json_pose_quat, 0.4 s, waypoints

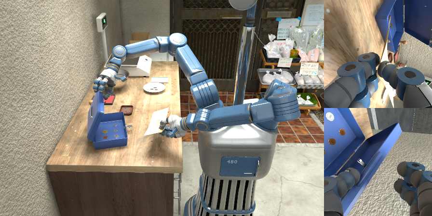R 19 -662 240, 73 -29 -62, 57 -23 79, 51, tips 0 -37 116, 15 36 117, -15 36 117. L 148 -365 119, -41 -76 -50, -14 -49 86, 0, tips 0 10 115, 15 -7 119, -15 -6 119. Camera 1210 -330 853, -86 -4 -51, -3 100 -1
{"right": {"position": [0.019, -0.662, 0.240], "rotation": [0.362, 0.745, 0.503, 0.247], "gripper": 0.051, "thumb": [0.000, -0.037, 0.116], "index": [0.015, 0.036, 0.117], "middle": [-0.015, 0.036, 0.117]}, "left": {"position": [0.148, -0.365, 0.119], "rotation": [0.479, 0.849, -0.168, -0.147], "gripper": 0.000, "thumb": [0.000, 0.010, 0.115], "index": [0.015, -0.007, 0.119], "middle": [-0.015, -0.006, 0.119]}}

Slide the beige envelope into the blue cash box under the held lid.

{"right": {"position": [0.019, -0.662, 0.239], "rotation": [0.361, 0.743, 0.506, 0.249], "gripper": 0.049, "thumb": [0.000, -0.036, 0.117]}, "left": {"position": [0.086, -0.487, 0.140], "rotation": [0.452, 0.884, -0.070, -0.096], "thumb": [0.000, 0.003, 0.111], "index": [0.015, -0.001, 0.116], "middle": [-0.015, -0.001, 0.116]}}
